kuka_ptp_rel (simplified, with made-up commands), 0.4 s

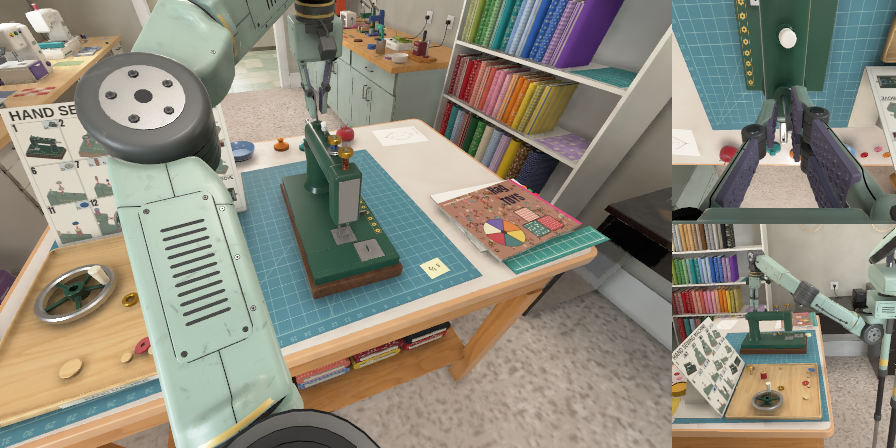R joints -18 124 86 57 67 105 135, 805 -160 271, 13 -1 -99, -2 100 -1, 12. Torso joints 617. Base. Head -17 43. Camera 235 -25 482, 70 -22 -68, -30 -96 0

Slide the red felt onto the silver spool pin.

PTP_REL {A1 -11.07, A2 -1.01, A3 -12.33, A4 15.46, A5 -0.81, A6 1.13, A7 -31.69}
GRIP(41.0)
